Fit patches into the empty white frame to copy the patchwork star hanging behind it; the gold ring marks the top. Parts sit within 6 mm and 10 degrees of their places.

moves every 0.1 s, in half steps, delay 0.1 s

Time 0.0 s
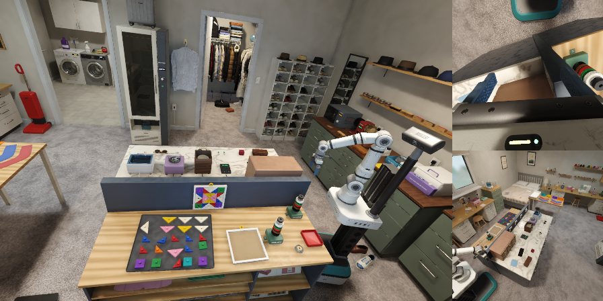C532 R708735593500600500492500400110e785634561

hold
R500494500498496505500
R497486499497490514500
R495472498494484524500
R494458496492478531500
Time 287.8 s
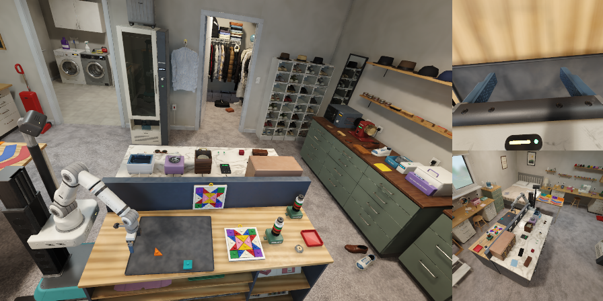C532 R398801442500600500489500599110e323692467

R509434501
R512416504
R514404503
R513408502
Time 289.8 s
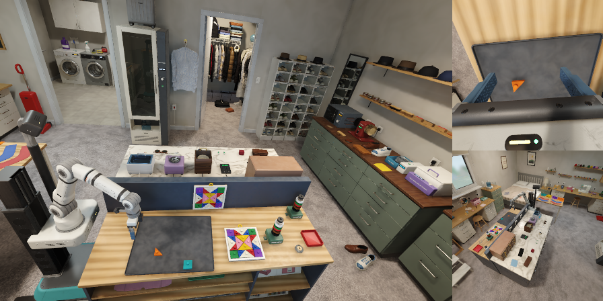C532 R403770443500600500489500599110e316688470

done
